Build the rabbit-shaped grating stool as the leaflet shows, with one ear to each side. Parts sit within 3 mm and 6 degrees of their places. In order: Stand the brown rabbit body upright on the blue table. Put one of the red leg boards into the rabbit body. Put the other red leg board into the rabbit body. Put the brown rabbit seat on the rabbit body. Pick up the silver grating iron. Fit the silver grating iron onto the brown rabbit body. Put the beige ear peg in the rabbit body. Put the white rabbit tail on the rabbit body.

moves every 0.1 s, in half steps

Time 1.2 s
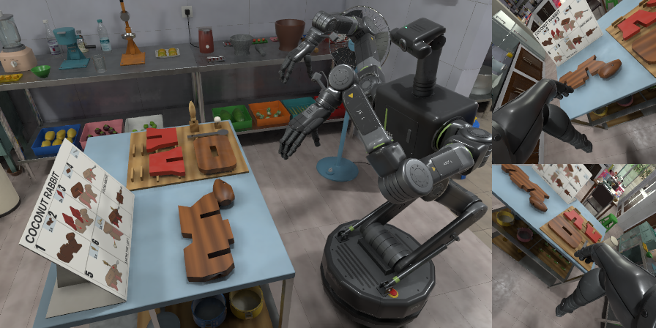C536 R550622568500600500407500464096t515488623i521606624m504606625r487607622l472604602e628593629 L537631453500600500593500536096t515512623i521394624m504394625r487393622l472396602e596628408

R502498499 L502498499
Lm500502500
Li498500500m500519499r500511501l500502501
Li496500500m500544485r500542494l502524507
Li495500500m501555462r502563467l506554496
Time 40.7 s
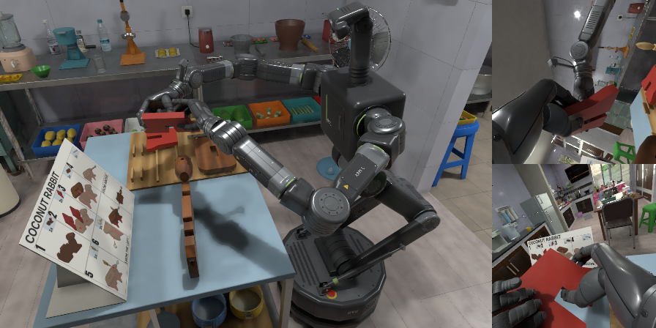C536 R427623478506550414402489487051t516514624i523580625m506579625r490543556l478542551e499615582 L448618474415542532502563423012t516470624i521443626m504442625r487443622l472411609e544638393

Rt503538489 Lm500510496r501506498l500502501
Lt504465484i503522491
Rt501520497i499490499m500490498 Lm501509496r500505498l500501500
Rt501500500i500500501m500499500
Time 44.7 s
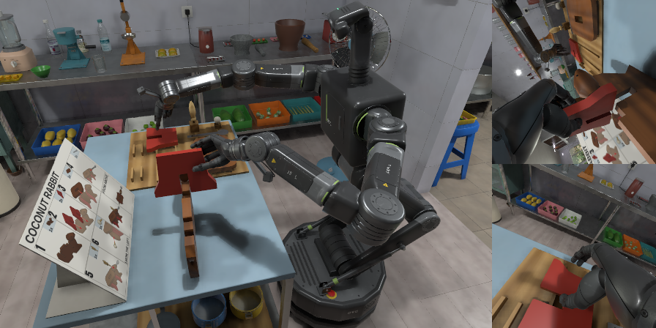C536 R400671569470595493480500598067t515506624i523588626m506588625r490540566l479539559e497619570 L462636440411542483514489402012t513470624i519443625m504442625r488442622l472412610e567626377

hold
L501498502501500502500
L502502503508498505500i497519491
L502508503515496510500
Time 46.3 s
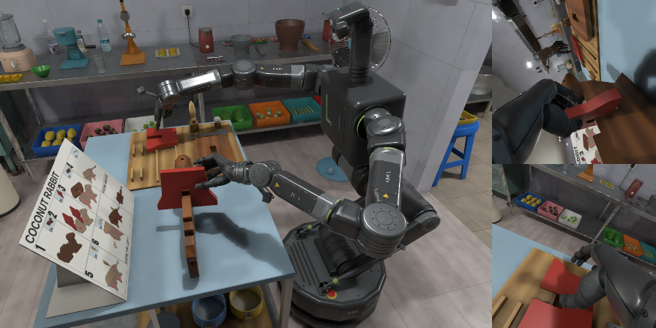C536 R400671569470595494480500598067t515506624i523588626m506588625r490540566l479539559e497619570 L462652440408537485517501401012t512472625i529447625m504443625r488442622l472412610e571636377

hold
L502502503504494502500t507462483i493520490
L501510506511488503500t507463484i499520491r501505498
L500518507515484505500
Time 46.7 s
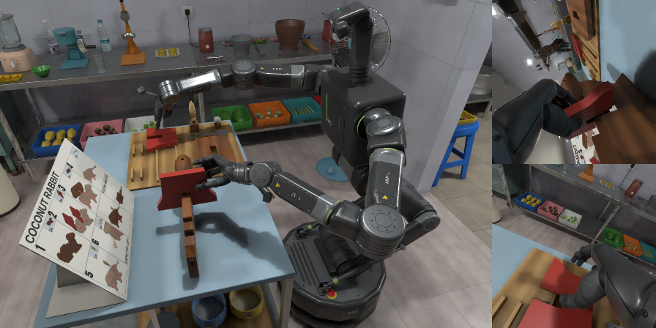C536 R400671569470595494480500598067t515506624i523588626m506588625r490540566l479539559e497619570 L462652440409537484519503402012t514471624i520444626m504443625r488444620l472412610e571639377

L500518504512486504500i498522489
L502520503507490503500
L503522501
L503534501
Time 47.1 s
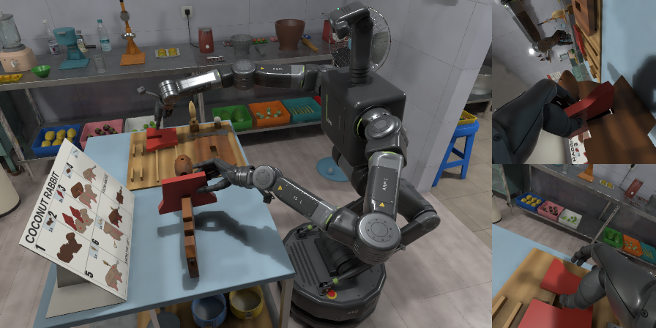C536 R401671569470595494480500598067t515506624i523588626m506588625r490540566l479539559e497619570 L462657441409536479527510404012t514470624i519443626m504443625r488444621l472412610e572646379

L500548500
L500564500
L498578501501500497500t509464484i501521490r500504498
L498566501
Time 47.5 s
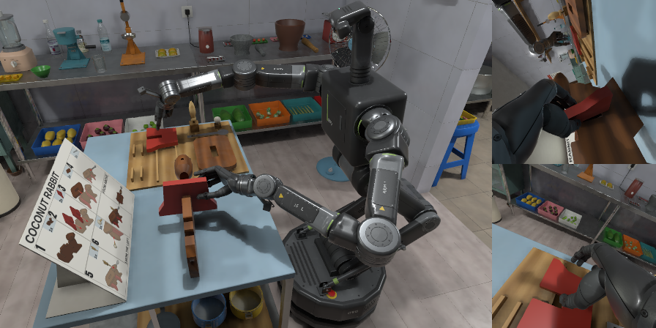C536 R401671569470595494480500598067t515506624i523588626m506588625r490540566l479539559e496619569 L462663441409534479526510404012t509470624i518444625m504443625r488443621l472412610e573651380

L500558500t510464484i500520491m501510495r500505498
L503520501
hold
hold
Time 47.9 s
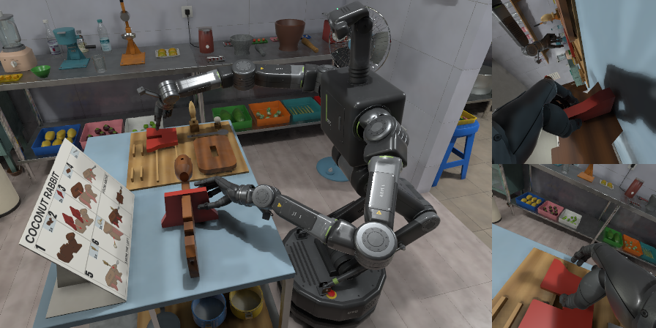C536 R400671569470595494480500598067t515506624i523588626m506588625r490540566l479539559e496619570 L462673441409536479527510404012t511470624i523445625m505442625r487441622l472412610e574655382

hold
hold
L504504502
L504508502
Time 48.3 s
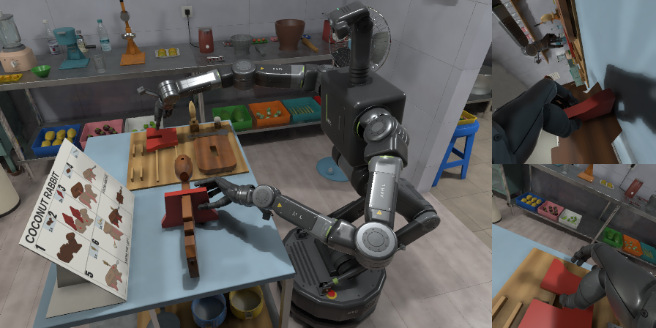C536 R400671569470595494480500598067t515506624i523588626m506588625r490540566l479539559e497619570 L462673440409536479527510404012t511470624i523445625m505442625r487441622l472412610e574655382

hold
L501502502
Lt507464484
hold
hold
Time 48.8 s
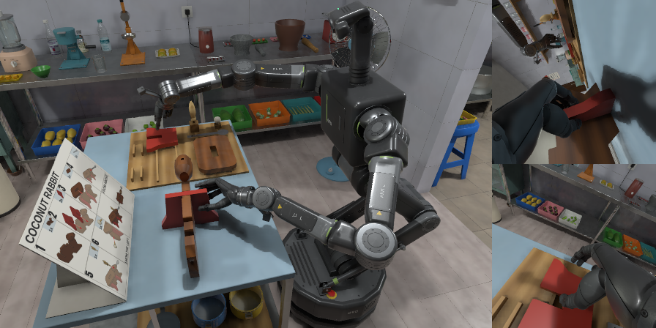C536 R400671569470595494480500598067t515506624i523588626m506588625r490540566l479539559e497619570 L462675441409536479527510404012t511470624i523445625m505442625r487441622l472412610e574656382

R503524501 Lt503481494i498510496m500505498r501503499
R503550501500502500500 Lt501500500i500501500m500501500r500501500l500499500
R503566501 Lt500501500i500499500m500499500r500499500
R501556502 Lt500501500i500498500m500498500r500498500l500498499
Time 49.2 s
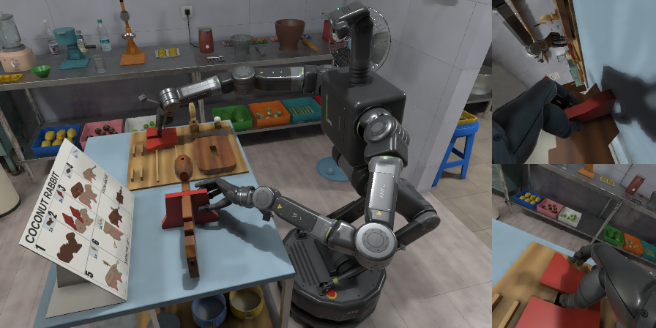C536 R400681569470595494481500598067t515506624i523588626m506588625r490540566l479539559e496623568 L462675441409536479527510404016t510473625i523444626m505441625r488440622l472412610e574656382

R503534501 Lt500501500i500498500m500497500r500497500l500498499
L507496500t500501500i500497500m500497500r500497500l500497499
R504500502 L530486508t502506500i500489500m500491500r500492500l500492497
L557474517498500501500t503510500i499484500m500487500r500489500l500488495
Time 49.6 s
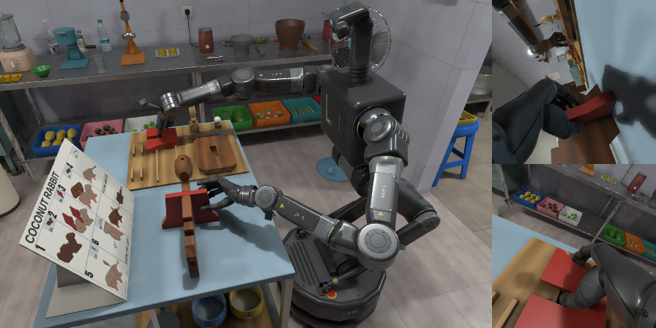C536 R400684569470595494481500598067t515506624i523588626m506588625r490540566l479539559e496626567 L465673441409536479527510404026t511477625i522436626m505435625r488434622l472406607e576656382

L568462531488502500500t503514500i499481500m499484500r500489500l500488494
L560458541476504498500t502516500i499481500m499482500r500487500
L535460547464506498500t502513500i499485500m499485500r500486500
L513468548460506499500t501507500r500487500
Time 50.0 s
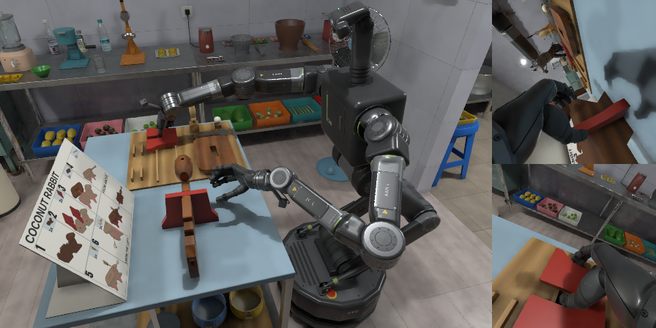C536 R401684569470595494481500598067t515506624i523588626m506588625r490540566l479539559e496626567 L475666449409532475524494403065t514494625i521414626m504414626r488417622l472398603e577653380

L498472548457508498500
L496472547457508498500
L496470544457508498500
L497470546458506500500
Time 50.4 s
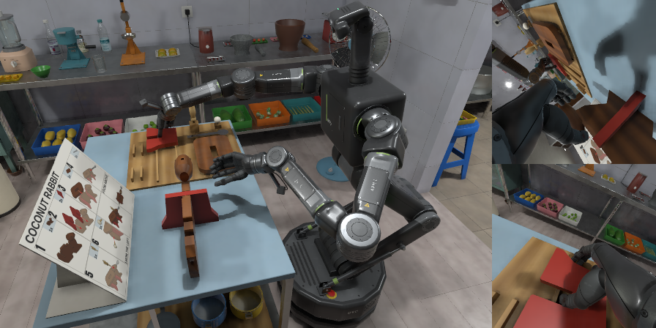C536 R400684569470595494481500598067t515506624i523588626m506588625r490540566l479539559e496626567 L473661457408525471519466408068t515495625i521412626m504412625r488411622l472398603e564650384

L496470547457506498500
L495472545457506498500
L494472544457508498500
L496474544457508498500l500499499
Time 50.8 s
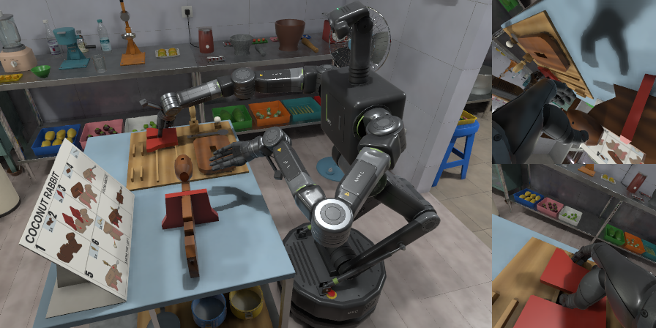C536 R400684569470595494481500598067t515506624i523588626m506588625r490540566l479539559e496626567 L472656466406518470515441421068t515495625i521412626m504412625r488411622l472398603e549646392

L496472544458508500500l499500500
L496472544458506500500l499500500e433454552
L495472543457506498500l499500500e437452554
L495470543457506498500l500501500
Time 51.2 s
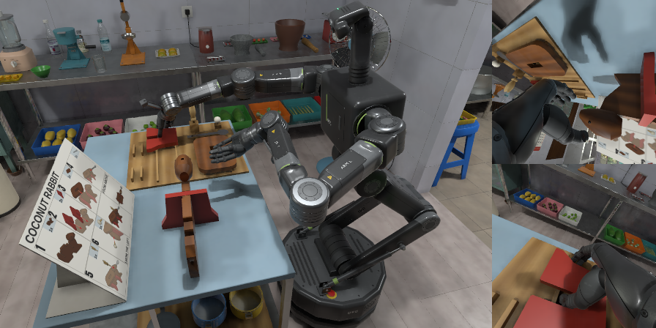C536 R400684569470595494481500598067t515506624i523588626m506588625r490540566l479539559e496626567 L471650474405509470511420441068t515495625i521412626m504412625r488411622l472401605e536637402

L495472543457508498500l500501501
L495472543458508500500l500501501
L495472543458506500500l500501501
L495472543458506500500l500503501
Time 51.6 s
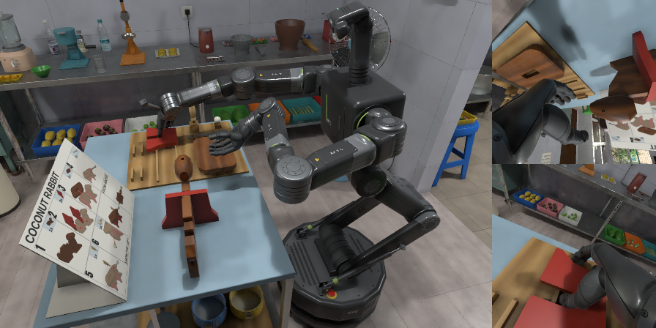C536 R400684569470595494481500598067t515506624i523588626m506588625r490540566l479539559e496626567 L470645482404501473509407465068t515495625i521412626m504412625r488411622l473404607e527629413

L497472542457506498500l500503501
L497472542457508498500l500503501
L497470542458506497500l500504502
L496472540460506499500l500504502
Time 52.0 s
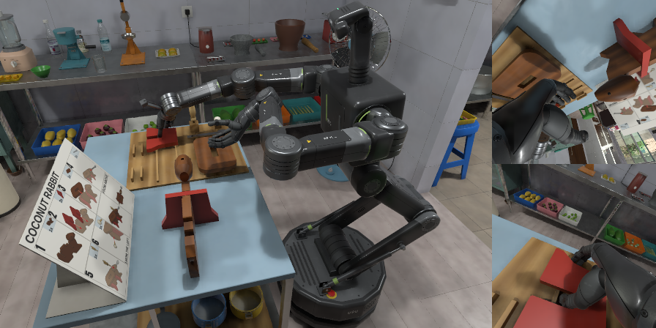C536 R400684569470595494481500598067t515506624i523588626m506588625r490540566l479539559e496626567 L468640491403495478506400493068t515495625i521412626m504412625r488411622l472408608e521620426

L497474537462506499500l500502501
L497478530467506499500
L500484519478504499500
L501492506
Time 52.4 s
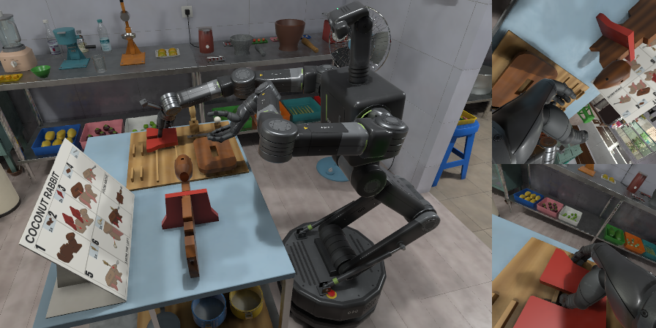C536 R400684569470595494481500598067t515506624i523588626m506588625r490540566l479539559e496626567 L468636497402492483506401512068t515495625i521412626m504412625r488411622l472409609e519614436

hold
hold
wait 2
R505494497 L502498496
hold
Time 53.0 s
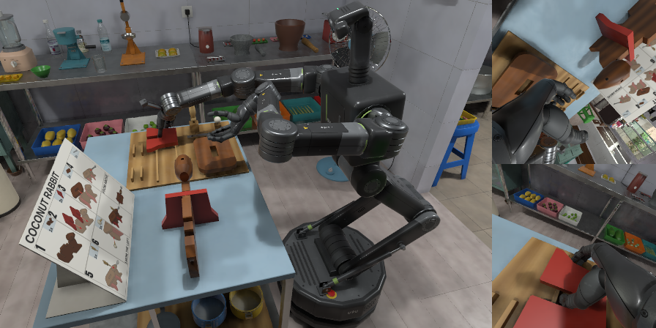C536 R400684569470595494481500598067t515506624i523588626m506588625r490540566l479539559e496626567 L468636497402492483506401512068t515495625i521412626m504412625r488411622l472409609e519614436

hold
hold
hold
Rt500506500i500496500m501495500
hold
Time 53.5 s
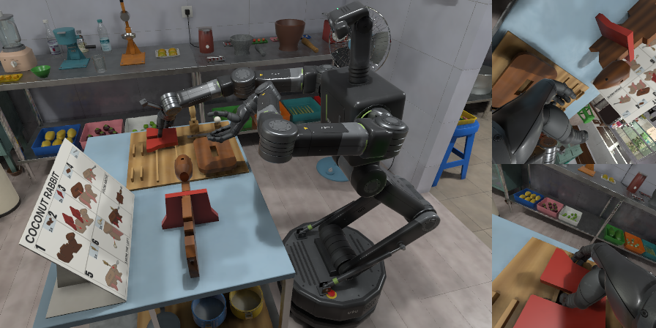C536 R400684569470595494481500598062t515509624i523586626m506586625r490540566l479539559e496626567 L468636496402492483506401512068t515495625i521412626m504412625r488411622l472409609e519614435

Rt500506500i500496500m500495500
Rt500505500i500496500m500495500
Rt500504500i500501500m500495500
Rt500499500m500495500
Rt500507500i500497500m500497499
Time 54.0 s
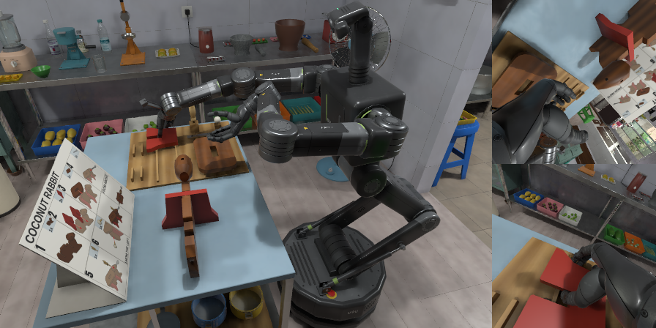C536 R400684569470595494481500598056t515512624i523585626m506581626r490540566l479539559e496626567 L468636496402492483506401512068t515495625i521412626m504412625r488411622l472409609e519614435

Rt501522497i500489499m500491498r500500498l500501498
Rt502535492i499482498m499485496r500500497l501500497
Rt503537490i499482498m499482495l501500497
Rt503538489i499480497m499480494r500500497l501501497
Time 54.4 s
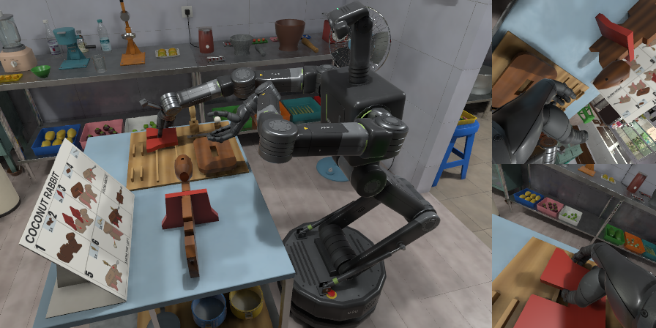C536 R400684569470595494481500598052t515515624i523583625m506580625r490540563l479539556e496626567 L468636496402492483506401512068t515495625i521412626m504412625r488411622l472409609e519614435

Rr500500497l500500497
R504484500l500500498e501488497
R504460500r500500497l500500498
R506432494501498502500
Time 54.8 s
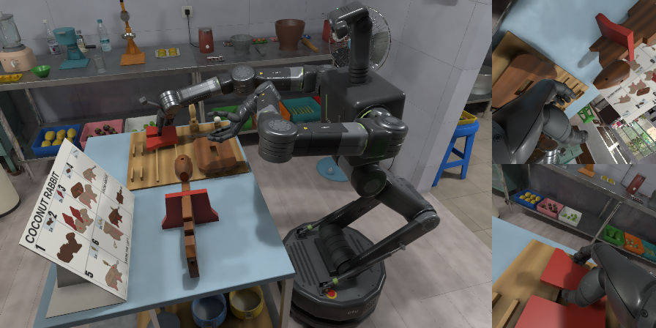C536 R400680569470595494481500598051t515515624i523582625m506581625r490540559l479539553e496624568 L467636496402492483506401512068t515495625i521412626m504412625r488411622l472409609e519614435

R512414481501494502500
R518408461498486501500i499483497m499479494r500501498l500501498
R528408441497478502500
R533414427497472502500e512436532
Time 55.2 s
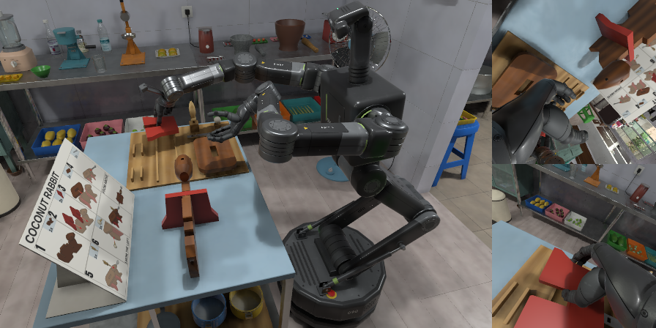C536 R403666563469595491473500596051t515515624i523581625m506580625r490541558l479540552e498613574 L468636496402492483506401512068t515495625i521412626m504412625r488411622l472409609e519613435

R535416418498470504500r499501499l500501499
R536418416498470504500
R536418416498470504500
R536422416497468502500t504537489r500502499
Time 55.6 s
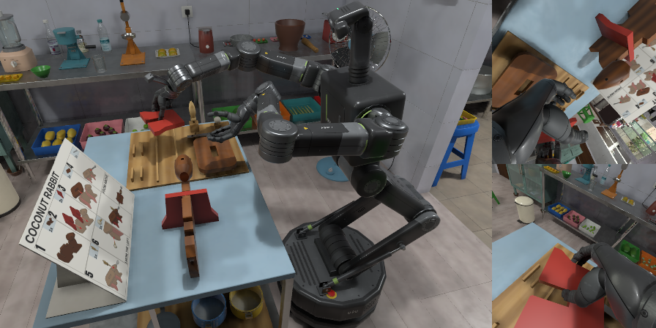C536 R409651547469594484455500589051t515515624i523581625m506580625r490542557l478541551e500603578 L468636496402492483506401512068t515495625i521412626m504412625r488411622l472409609e519614435

R537426410495466503500e509460499
R539438406495466503500e508468493
R541444401496464505500e506470487
R543456397496462505500e504480488
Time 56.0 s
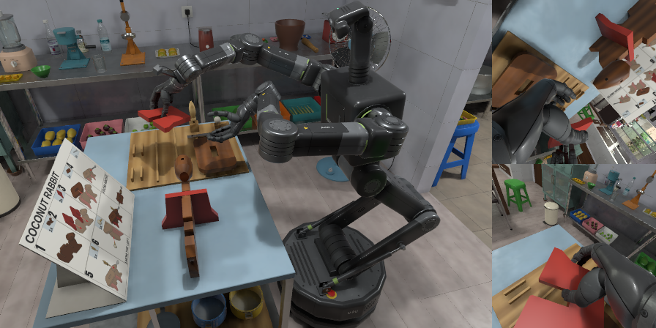C536 R417637526472592474434501575051t515515624i523581625m506580625r490543556l478541551e502596578 L468636496402492483506401512068t515495625i521412626m504412625r488411622l472409609e519613435

R542466395496462505500e501486483
R543474393496460505500e499492479
R544476392496460505500e498492473
R542484400496462505500
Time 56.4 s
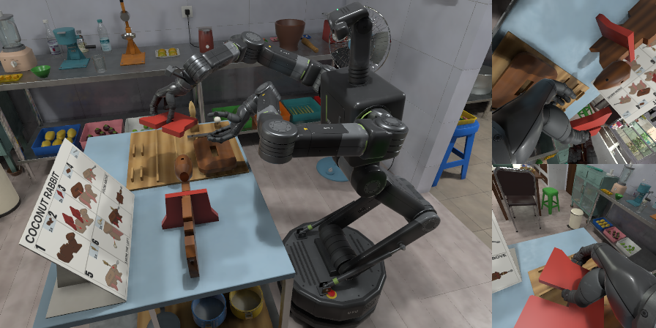C536 R425633506477591465416500555051t515515624i523581625m506580625r490543556l478541551e502593574 L468637496402492483506401512068t515495625i521412626m504412625r488411622l472409609e519614436

R535482414495468503500
R525490441497478502500
R513492471
hold
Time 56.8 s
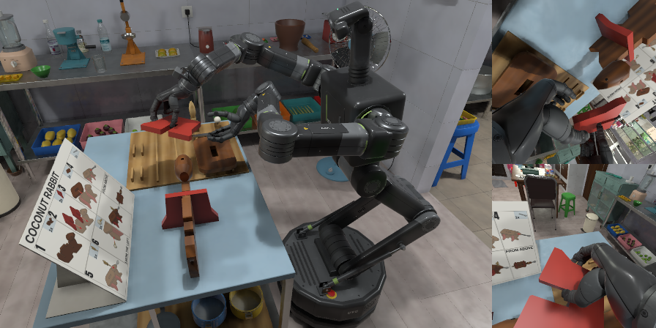C536 R428632495480590461410499544051t515515624i523581625m506580625r490543556l478541551e502593571 L468636496402492483506401512068t515495625i521412626m504412625r488411622l472409609e519614436

hold
hold
hold
R503496498 L476498496499498503500t500499500i500501500m500503500r500502500l500502500
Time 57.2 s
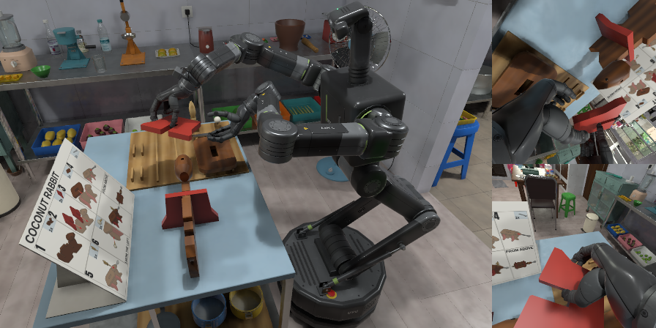C536 R428632495480590461410499544051t515515624i523581625m506580625r490543556l478541551e502593571 L467636496402492483506401512068t515495625i521412626m504412625r488411622l472410609e519614436

L451498492499496505500t500497500i500503500m500505500r500504500l500505500
L434496488499494505500m500505500r500505500l500505500
L434494488498496504500t500497500i500503500m500505500r500505500l500505500
L439492488t500497500i500504500m500505500r500505500l500506500
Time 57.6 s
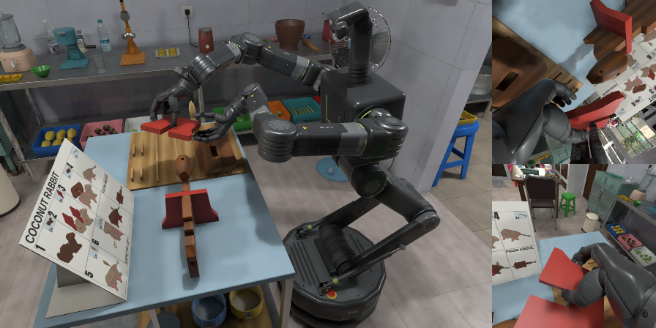C536 R428632495480590461410499544051t515515624i523581625m506580625r490543556l478541551e502593571 L455636494403488479509401514060t515492625i521415626m504418626r488417622l472417609e519614437

L449492489t500497500m500505500r500505500l500506500
L469494491t500497500i500504500m500505500r500505500l500505500
Lt500496500i500504500m500505500r500505500l500506500
Lt500496500i500505500m500505500r500505500l500506500
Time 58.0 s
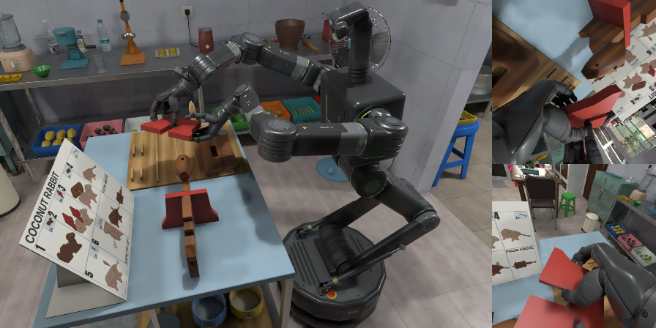C536 R428632495480590461410499544051t515515624i523581625m506580625r490543556l478541551e502593571 L449635493403488480509401514050t515488625i521420626m504425626r488423622l472424609e519614437

Lt500496500i500505500m500505500r500505500l500505500
Lt500495500i500506500m500506500r500505500l500505500
Lt500495500i500506500m500506500r500506500l500505500
Lt500495500i500506500m500506500r500506500l500505500
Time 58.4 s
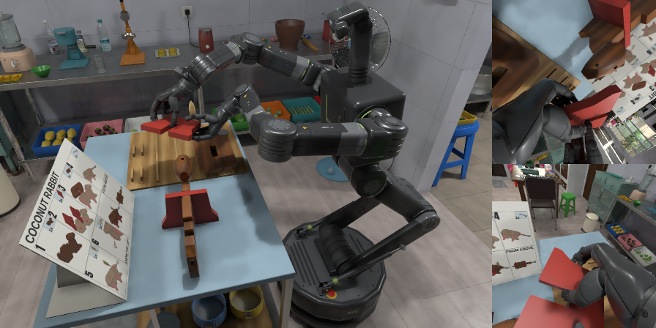C536 R428632495480590461410499544051t515515624i523581625m506580625r490543556l478541551e502593571 L449635493403488480509401514039t515483625i521427626m504431626r488429622l472430609e519614437

Lt500495500i500506500m500506500r500506500l500505500
Lt500494500i500507500m500506500r500506500l500505500
Lt500494500i500507500m500506500r500506500l500505500
Lt500494500i500507500m500506500r500506500l500505500
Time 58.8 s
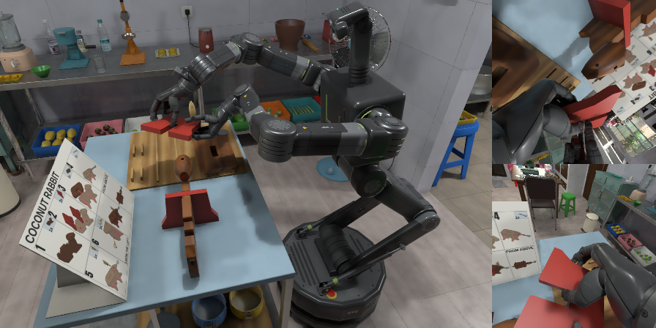C536 R428632495480590461410499544051t515515624i523581625m506580625r490543556l478541551e502593571 L449635493403488480509401514025t515477625i521435626m504438626r488437622l472436609e519614437

Lt500494500i500507500m500506500r500506500l500505500
Lt500494499i500507499m500500499r500506500l500505500
Lt500493499i500507499m500499499r500506500l500505500
Lt500498499i500502499m500502499r500501499l501505500
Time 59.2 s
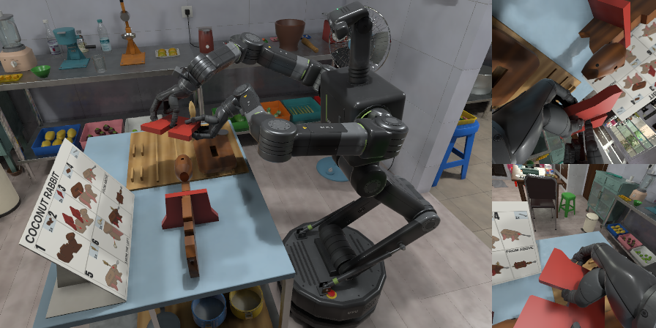C536 R428632495480590461410499544050t515515624i523581625m506580625r490543556l478541551e502593571 L449635493403488480509401514016t515472625i521442626m504440625r488443623l472443609e519614437

Rt502520497i499491500m500489498 Lt501484495i500508497m500507498r500504498
Rt501500500i500499500m500499500 Lt503471489i499515494m500510497r500505498
Rt500499500i500501500m500501500 Lt504463484i499519492m501511496r501505498
Rt500499500i500502500m500502500 Lr501505498l500502499
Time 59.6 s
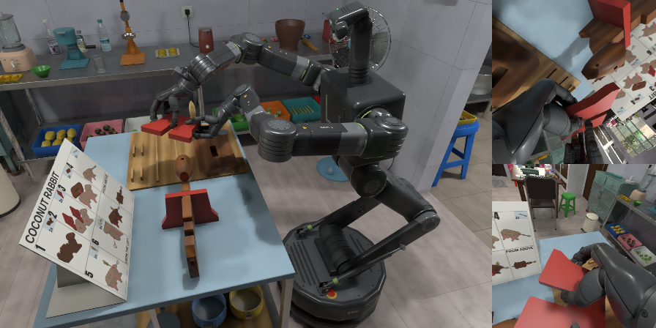C536 R428632495480590461410499544055t516512625i523582625m506582625r490543556l478541551e502593571 L449635493403489480509401514012t516469624i521442625m504443625r488444622l473446609e519614437

Rt500499500i500502500m500502500 Li499520491m501511495
Rt500499500i500503500m500503500 Li498521491
Rt500491499i500508500m500508500r500498503l500500502 L502496499501500502500
Rt499490499i500507500m500506500r500497504l500499503
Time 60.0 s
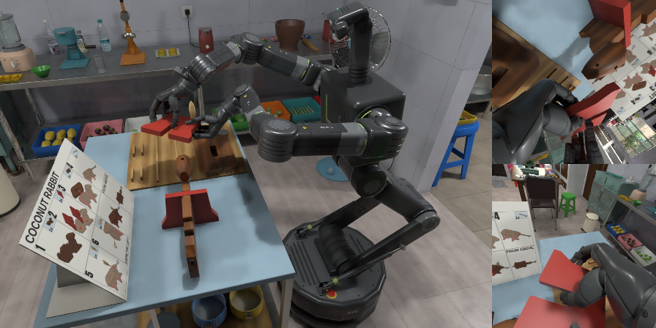C536 R428632495480590461410499544065t516507624i523588626m506588625r490542557l478541552e502593571 L449635493403488480509401513012t517470624i523442626m504443625r488445621l472447609e519614437

Ri500503500m500503500r500498507l501498506
Rt499496500i501498500m500499500l500499504 L503496498
Rr500499503 Lt502464484l501500500
Rt499499500r500500502l500500502
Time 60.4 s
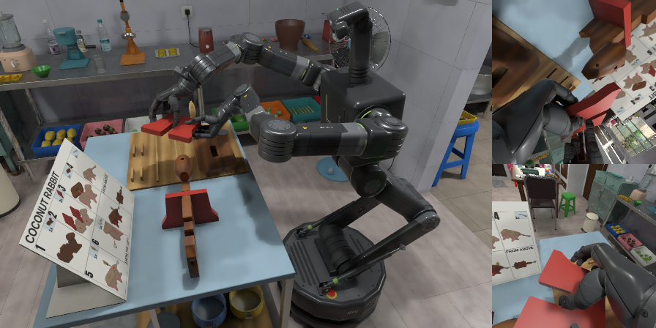C536 R428632495480590461410499544071t516503624i524588625m506588625r490540563l478540556e502593571 L449635493403488480509401513012t517470624i523442626m504443625r488445621l473447609e519614437

R506484506t499500500r500500502
R511458519t499501500r500500502
R517440544500502500500r500500502l501500502 L504484488507498500500
R519442575501508502500t499502500e521470555 L509462472516496500500
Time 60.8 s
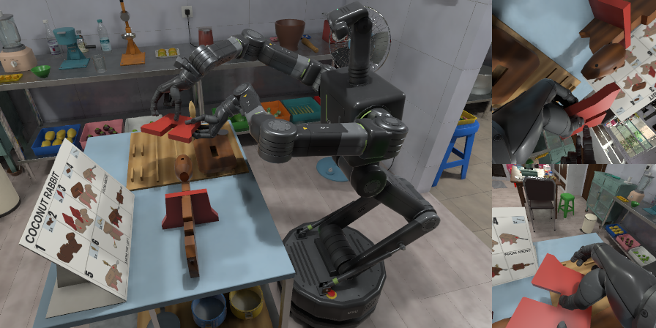C536 R430626499480590461410499544070t515503624i524588625m506588625r490540566l478540558e503591574 L449635492403489479509401512012t517470624i523442626m504443625r488445621l473446609e519614436

R517468597503514501500t500502500e523480570 L515442451528494500500
R511502608503520501500t500502500e522496575 L517434436537494499500
R506528611503522501500e518516576 L518442426541492499500t501464484l501500500
R503538613503524501500e519522575 L518456421544492499500
